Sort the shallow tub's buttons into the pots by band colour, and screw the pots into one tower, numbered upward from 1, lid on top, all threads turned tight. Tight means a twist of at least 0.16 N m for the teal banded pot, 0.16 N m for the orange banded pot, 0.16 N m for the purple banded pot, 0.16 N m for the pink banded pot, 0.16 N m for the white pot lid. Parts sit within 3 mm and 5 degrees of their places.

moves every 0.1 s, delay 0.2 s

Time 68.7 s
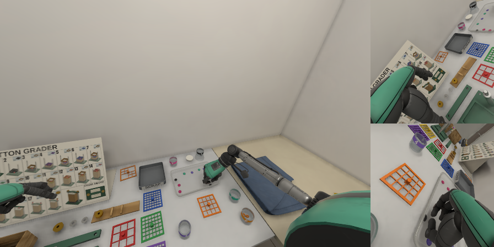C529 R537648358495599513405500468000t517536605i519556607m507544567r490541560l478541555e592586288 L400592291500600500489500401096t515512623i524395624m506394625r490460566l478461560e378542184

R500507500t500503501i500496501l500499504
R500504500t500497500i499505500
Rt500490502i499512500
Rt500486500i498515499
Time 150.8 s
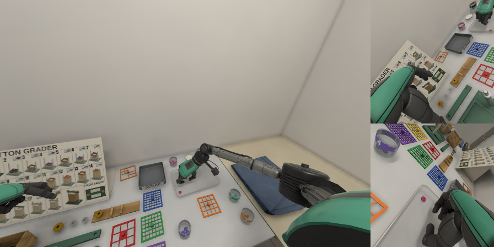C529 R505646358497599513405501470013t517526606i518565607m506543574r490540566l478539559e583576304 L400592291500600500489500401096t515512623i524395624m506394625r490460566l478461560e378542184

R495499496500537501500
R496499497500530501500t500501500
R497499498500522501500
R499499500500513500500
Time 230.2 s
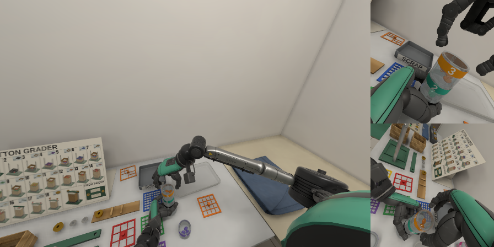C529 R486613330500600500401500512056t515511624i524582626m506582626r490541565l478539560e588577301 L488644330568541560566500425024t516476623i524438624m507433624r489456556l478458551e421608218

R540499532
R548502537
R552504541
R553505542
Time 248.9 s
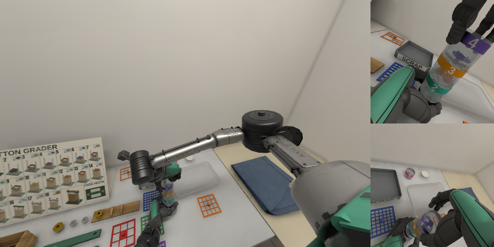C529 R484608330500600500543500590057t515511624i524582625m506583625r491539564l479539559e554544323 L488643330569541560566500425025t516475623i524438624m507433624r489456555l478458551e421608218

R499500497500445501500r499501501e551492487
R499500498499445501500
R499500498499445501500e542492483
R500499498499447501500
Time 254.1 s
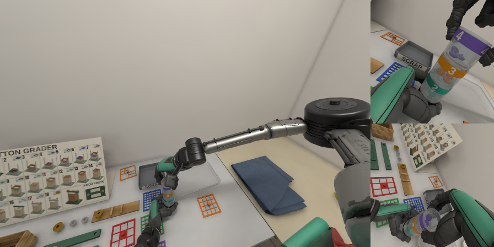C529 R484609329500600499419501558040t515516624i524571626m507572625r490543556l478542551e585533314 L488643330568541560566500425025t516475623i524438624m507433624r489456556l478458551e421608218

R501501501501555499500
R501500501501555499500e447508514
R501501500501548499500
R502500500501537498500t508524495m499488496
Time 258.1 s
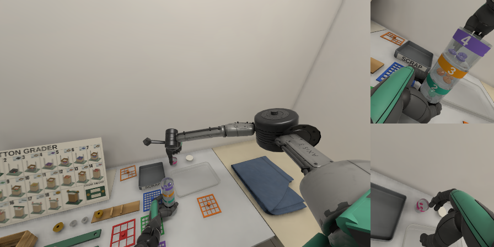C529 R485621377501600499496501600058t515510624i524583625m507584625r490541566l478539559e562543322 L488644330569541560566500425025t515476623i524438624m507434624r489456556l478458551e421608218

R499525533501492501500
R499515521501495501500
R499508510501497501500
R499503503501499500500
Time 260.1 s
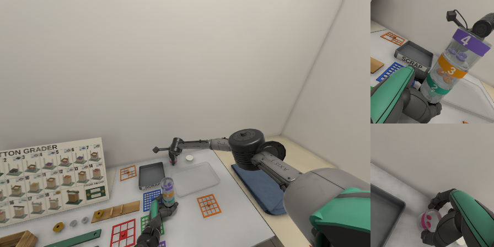C529 R484644395500600500482500598046t515516624i524577625m507578625r490541566l478539559e547559321 L488644330569541560566500425025t515476623i524438624m507434624r489456556l478458551e421608218

Rt500499500i500495500m499500500
Rt500501500i499499500m500499500
Rt501509499i499497499m500495499r500500499l501500499
Rt501518497i499494498m500491497r500500497l501500497
Rt502522496i499491498m499490497
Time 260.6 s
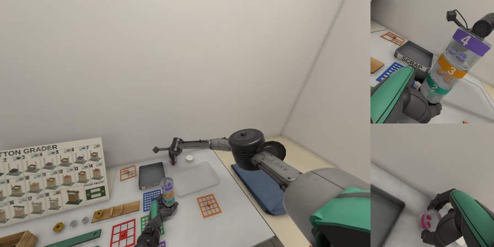C529 R484644395500600500482500598044t515516624i524573626m506576626r490541566l478539559e547559321 L488644330569541560566500425025t515476623i524438624m507434624r489456556l478458551e421608218

Rt501520496i499491498r500500497
R500497500t501520496i499490499m500490498r500500497l501500497
R500494500i499490498m500489497
R500489500r499500497e504491502
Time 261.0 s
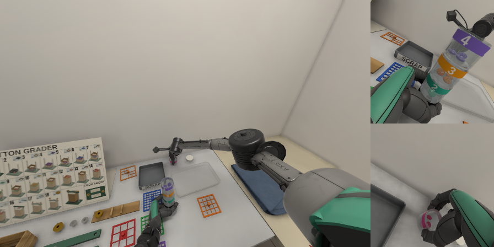C529 R484644395500600500482500598040t515519624i524572625m506575625r491541563l479539557e547559321 L488644330569541560566500425025t515476623i524438624m507434624r489456556l478458551e421608218

R500485500r499500497l500500498e505489503
R500484500500499500500e506489502
R501486498500497500500r500501497l500501498
R501482493500490500500
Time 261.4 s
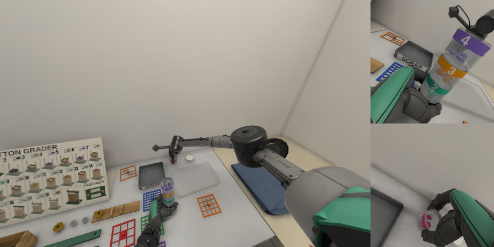C529 R484640395500600501482499598040t515518624i524572625m506574625r490540560l479539554e548556321 L488643330569541560566500425025t515476623i524438624m507434624r489456556l478458551e421608218

R501478487499481500500
R501473479499469500500m500490497r500501499l500501499
R501472472499460500500e536480498 Lt501470490i499508498m499518491
R502474470499457501500e532482497
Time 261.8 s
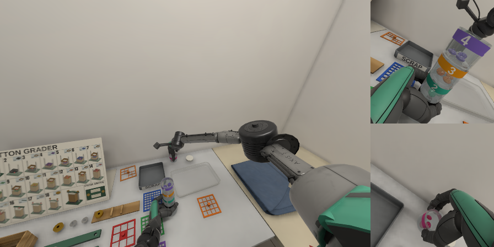C529 R484633392500600500468500595040t515518624i524572625m506574625r490541557l479540552e555552322 L488644330569541560566500425025t515476623i524438624m507434624r489456556l478458551e421608218

R501477471499457501500r500501499l500501500e525491496
R500479472499457500500
R500477470499455500500
R501477468499453500500
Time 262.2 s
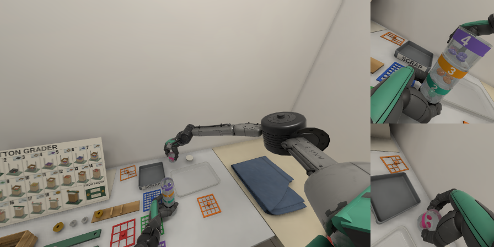C529 R485622381500600500422500563040t515518624i524572625m506574625r490542556l478541551e568545321 L488643330569541560566500425024t515476623i524438624m508434624r489456556l478458551e421608218

R501475466499450501500
R500474465498447501500e491502502
R500473464498446500500e483497505
R500473463498445500500e477495506
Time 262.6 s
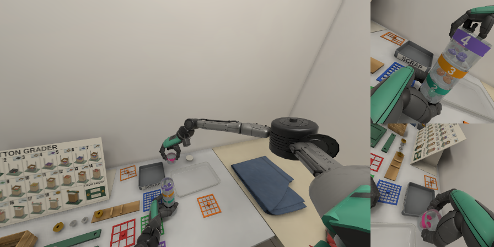C529 R485613368501600501400501502040t515518624i524572625m506574625r490543556l478542551e572548319 L488644330569541560566500425024t516476623i524438624m508434624r489456556l478458551e421608218

R501473463499445500500e473494507
R501475464499446500500t500521495i499491498e471492506
R501479464499446499500e470490505
R501483464499446499500e470489504
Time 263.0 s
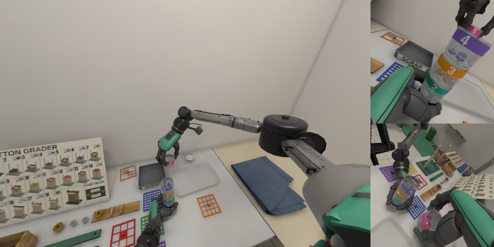C529 R485602353499600501426500433040t515518624i524572625m506574625r490543556l478542551e565546321 L488644330569541560566500425024t516476623i524438624m508434624r489456556l478458551e421608218

R501490464499447498500e470492503
R501494466499450499500e474494502
R501498471499457499500e478497501
R501499478499467499500e485497500
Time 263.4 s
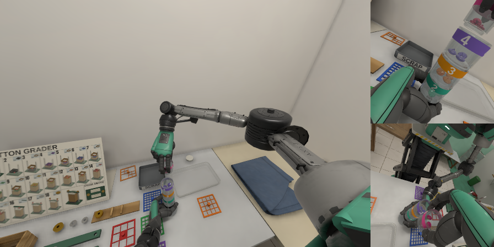C529 R485595339499600501492501400039t514519624i524572625m506575625r490543556l478542551e554542323 L488644330569541560566500425024t516476623i524438624m508434624r489456556l478458551e421608218

R500499486499479499500e488496500
R500500492499489499500e493495500
hold
hold
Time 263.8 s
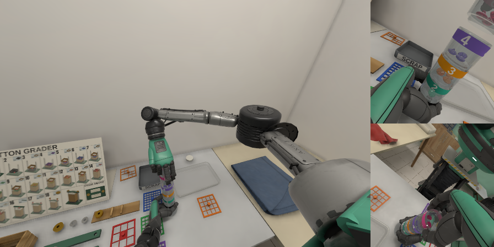C529 R485595329500600500539500408039t514519624i524572625m506575625r490543556l478542551e548541323 L488644330569541560566500425024t516476623i524438624m508434624r489456556l478458551e421608218

hold
R501503501500500500500
R502507501
R502510501 Lt502470490m497518490
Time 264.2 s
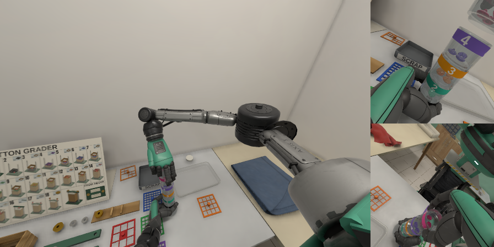C529 R485595328500600500543500410039t514519624i524572625m506575625r490543556l478542551e547540323 L488644330569541560566500425024t516476623i524438624m508434624r489456556l478458551e421608218

R501511500
R500509500
R500506500500502500500t502520496m500490498
R500506500500511500500
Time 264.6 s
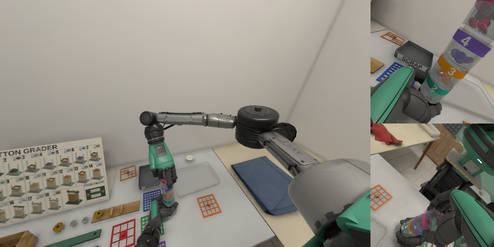C529 R486598328500600500543500410039t514519624i524571625m506575625r490543556l478542551e548541323 L488644330569541560566500425025t516476623i524439624m506434624r489456556l478458551e421608218

R500506500500523500500
R499506499500537500500e527503499
R499506498500549500500e539502497
R499506498500555500500e547502494
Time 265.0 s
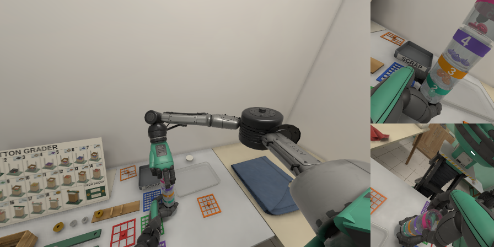C529 R486598328500600500523500403039t514518624i524571625m506575625r490543556l478542551e551542323 L488644330569540560566501425025t516476623i524439624m505434624r489456556l478458551e421608218

R499507499500557500500e549502491
R499507499500557500500e548500488
R499506499500557500500e546497485
R498507499500556500500e543495483
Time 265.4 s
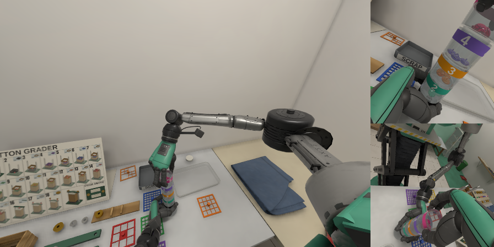C529 R485599328500600500450500414039t514518624i524571625m506574625r490543556l478542551e567542321 L488644330569540560566500425025t516476623i524438624m505434624r489456556l478458551e421608218

R498507500500555500500e537492483
R499506500499551501500e529491485
R499506500499547501500
R499506500500544500500
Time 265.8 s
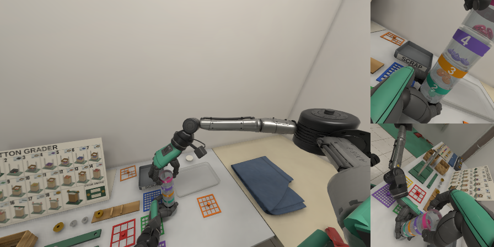C529 R484599328501600501404501474039t514518624i524571625m506574625r490543556l478542551e584540315 L488644331569540560566500425025t516476623i524438624m505434624r489456556l478458551e421608218

R499506500500542499500
R499506500500542500500
R499506501500545500500
R499506502500550500500t503521496
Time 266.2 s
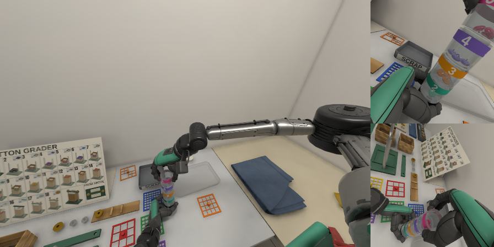C529 R484598328500600500406500533039t514518624i524571625m506575625r490543556l478542551e590536311 L488643330569541560566501425025t516476623i524438624m505434624r489456555l478458551e421608218

R499506503500554500500
R499506503500556500500
R499506502500556499500
R500505503501556499500e445505517
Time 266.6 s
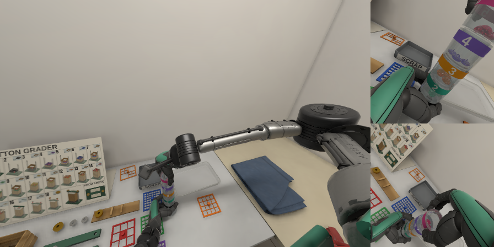C529 R484598329499600500449500586039t514518624i524571625m506574625r490543556l478542551e583537315 L488643330569541560566501425025t516476623i524438624m505434624r489456555l478458551e421608218

R501505502501557499500e445505513
R501505502500557499500e446493508
R502505501500550499500e452483503
R502505501500539498500e465480500 Lt501470490i498508497m500518491
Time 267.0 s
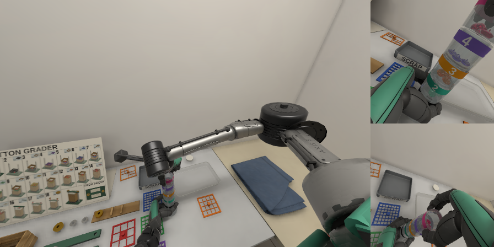C529 R484599329499600500525500597039t514519624i524571625m506575625r490543556l478542551e563538322 L488643330569541560566501425025t515476623i524439624m505434624r489456555l478458551e421608218

R502502501500525499500e477483498
R501499501
R500498501e497492499
Re498494499
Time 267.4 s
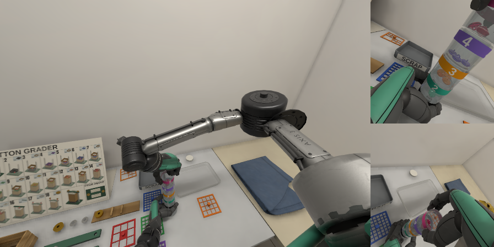C529 R484599329500600501567500574039t515518624i524571625m506575625r490543556l478542551e548532323 L488644330569541560566501425025t515476623i524439624m506434624r489456555l478458551e421608218

hold
R500499500
hold
Rt503523495i498490498m500489497
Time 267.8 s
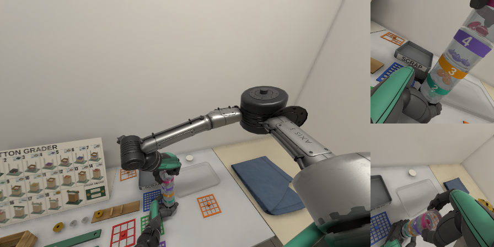C529 R484599329500600500567500574039t515519624i524571625m506575625r490543556l478542551e547529322 L488644330568541560566500425025t515476623i524439624m506434624r489456555l478458551e421608218

R500501501t503522495i498491498e498495500
Rt501511498i499495499m500495499e498494499
R500501501t499500500i501500500m500500501
Rt499499500i500501500m500501500
Rt500499500i500502500m500502500
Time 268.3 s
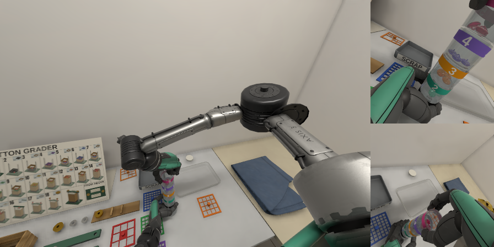C529 R484598330500600500567500574040t516518624i524571625m506575625r490543556l478542551e547528322 L488644330568541560566500425025t515476623i524439624m506434624r489456555l478458551e421608218

Rt500499500i500503500m500503500
Rt500497500i500504500m500504500
Rt500496500i500506500m500504500r500498503l500499503
Ri499505500r500498506
Rr500498506l501498506
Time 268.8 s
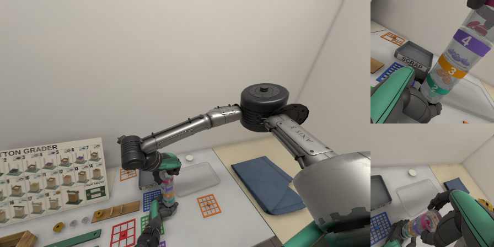C529 R484599330500600500567500574048t515514624i525576625m506579626r490543556l478542551e547528322 L488644330568541560566500425025t516476623i524439624m506434624r489456555l478458551e421608218

Rt500501500r500500503
R500500500500494500500t500499500i500503500m500502500r500500502l500500503
R500500499500483500500i500503500r500500502l500500502
R499500499500469500500l500500502
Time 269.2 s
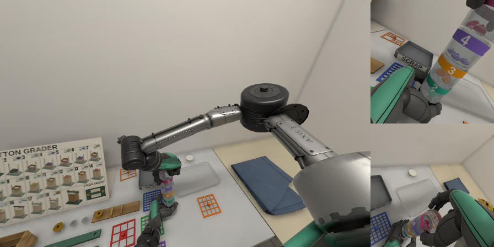C529 R484599330500600500567500574053t515512624i524580625m506581626r490540562l479539557e547528322 L488644330569541560566500425025t516476623i524438624m506434624r489456555l478458551e421608218

R499500499499456500500r500500502e532490497
R499500498499449500500r500500502
R499499497500446500500
R499500497500446500500e551498489
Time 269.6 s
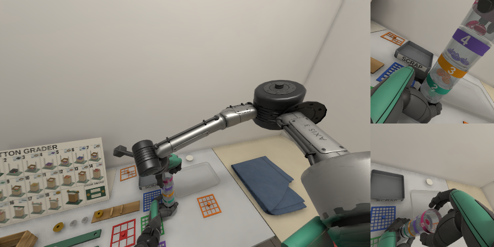C529 R484599329500600500524500597056t515511624i524582625m506582626r490540564l479539559e555526321 L488644330569541560566500425025t516476623i524438624m506434624r489456555l478458551e421608218

R500500497499446501500
R500500497499447501500
R500499498499448501500e539504484
R500500498499452501500e524496487 Lt499470490
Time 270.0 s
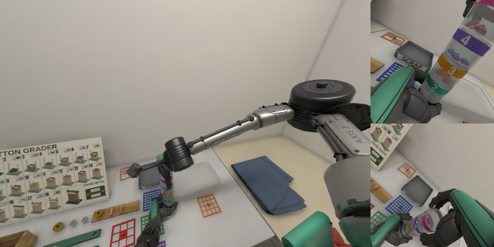C529 R483599328501600500451500587056t515511624i524582625m506582626r490540566l479540559e574524317 L488643330569541560566500425025t516476623i524438624m506434624r489456555l478458551e421608218

R500499500499458501500
R500500500499463501500
R500500501499464501500
R500499501500464501500e504518502
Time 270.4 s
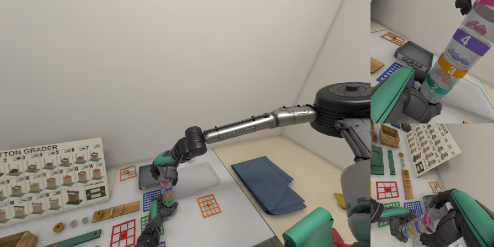C529 R483599327501600500408501539056t515511624i524582625m506582626r490540566l479540559e585524312 L488644330569541560566500425025t515476623i524438624m506434624r489456555l478458551e421608218

R500499500500464501500e502531506
R501501499499460501500e494537508
R501500500499453500500
R501499500500448500500
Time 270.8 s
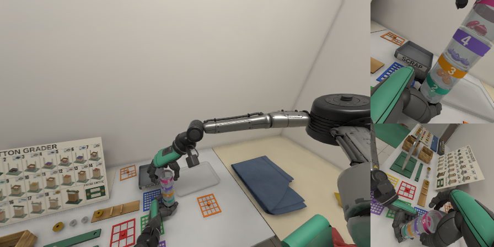C529 R484598327500600500401500490056t515511624i524582625m506582626r490540566l479540559e586530312 L488643330568541560566500425025t515476623i524439624m506434624r489456555l478458551e421608218

R500500499500446501500
R500500500500445501500e458507515
R501500501500445500500
R501500501500445499500
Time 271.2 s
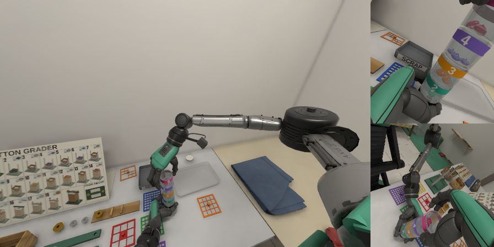C529 R484599327500600500432500427056t515511624i524582625m506582626r490540566l479540559e577540318 L488644330568541560566500425025t515476623i524438624m506434624r489456555l478458551e421608218

R501501501500445499500e449495508
R500500502500450499500
R500499502501460499500t499500500
R500500501501474499500i500495500m500495500
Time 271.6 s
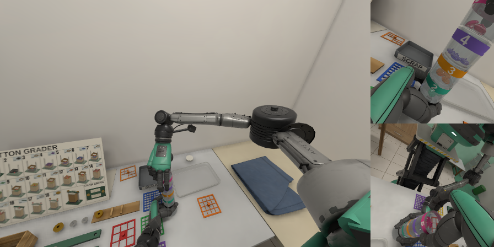C529 R485599327499600499502499400057t516510624i524582625m506582626r490540566l479540559e558541323 L488644330569541560566500425025t515476623i524438624m506434624r489456555l478458551e421608218

R500500501501487499500
Ri500495500m500495500e495496500
Ri500495500m500495500
Ri500495500m500494500
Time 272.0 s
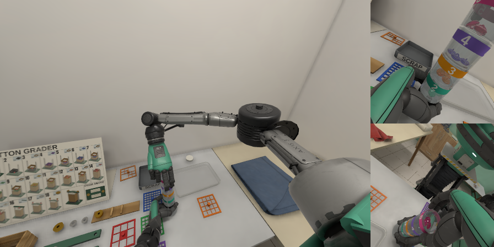C529 R484599327500600499534499406053t515510624i524578625m506578626r490540566l479540559e548540323 L488644330569541560566500425025t515476623i524438624m506434624r489456555l478458551e421608218

Ri500495500m500494500
Ri500495500m500494500
Ri500496500m500494500
Ri500496500m500494500
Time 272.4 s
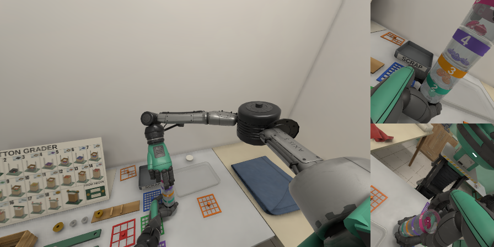C529 R484599327500600500534499406046t515510624i524572625m506572626r490540566l479540559e548539323 L488643330569541560566500425025t515476623i524438624m506434624r489456555l478458551e421608218

Ri500495500m500500499
hold
Rt500505500i500499500m500497499
Rt501515499i499496499m500492498r500500499l500500499
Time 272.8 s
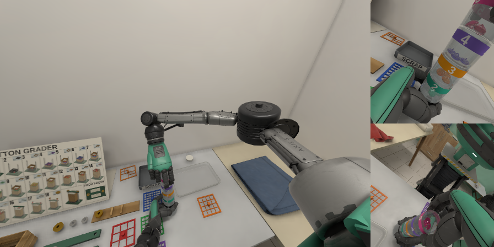C529 R484599327500600500534500406044t515509624i524568625m506568625r490540566l479540559e548539323 L488643330569541560566500425025t516476623i524438624m506434624r489456555l478458551e421608218

Rt501523497i499492497m500488497r500500497l500500497
R500500500500505500500t501523497i499490497l501500497
R500500500500515500500t501517498i499492498m500491497r500500497
R500500500500528500500r500500497l501501498
R499501501501541500500l500500498e533500498
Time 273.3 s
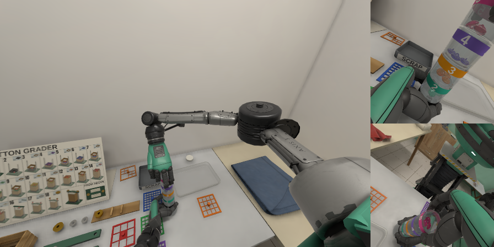C529 R484599327500600500529500404040t514512624i524568625m506567625r490540563l479540556e549539323 L488643330569541560566500425025t516476623i524438624m506434624r489456555l478458551e421608218

R499501501501550500500t503520498i498491498m499490497r500500497l500500498
R499501501500554501500t503522497m499489496r500500497l500500498e547497493
R499501502500555501500t503524496i498489497m499487495l500501498
R500501502500555501500r499501498l500501498
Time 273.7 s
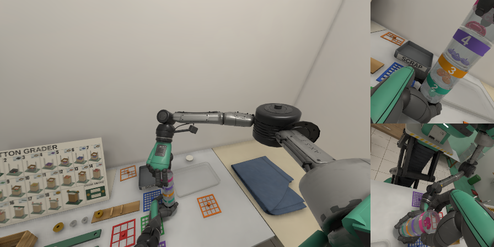C529 R484599328501600500471500404041t514512624i524568625m506567625r491540560l479540554e560539322 L488644330569541560566500425025t515476623i524438624m506434624r489456555l478458551e421608218

R500501502500555500500l500501498e545493484
R501501502500555500500r500501499
R500501502500552501500e529485485
R500501501501546501500r500501499l500501499
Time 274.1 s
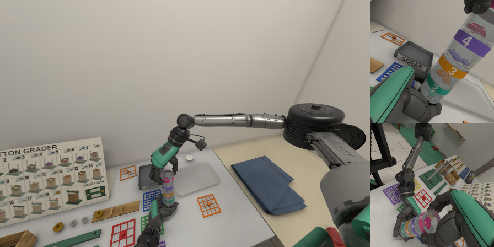C529 R484599328501600500412501452040t515512624i523568625m505567625r490541557l478541552e578537317 L488643330568541560566500425025t515476623i524438624m506434624r489456555l478458551e421608218

R501501501501542501500
R501501500500540500500
R501501500500539500500r500501499
R501501501500539500500
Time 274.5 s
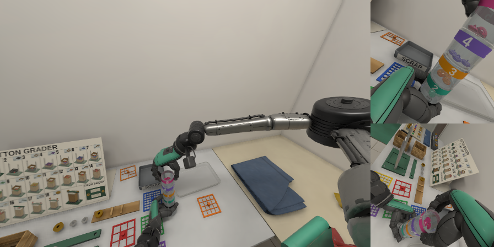C529 R484599329500600500401500514040t515512624i523568625m505567625r490542556l478542551e587532312 L488644330568541560566500425025t515476623i524439624m506434624r489456555l478458551e421608218

R501501501500544500500
R501501501500549500500
R501501501501552500500
R501501501501554499500e457498519
